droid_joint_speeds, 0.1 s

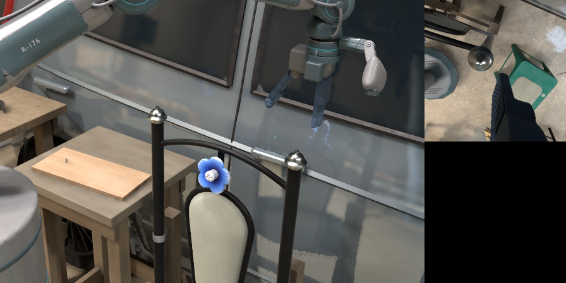R joints 64 53 52 0 76 136, 341 -650 1099, -1 1 -100, -34 -94 0, 90. Torso joints 261. Base. Camera -802 -616 1623, 88 14 -46, 17 -99 3

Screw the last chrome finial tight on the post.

done
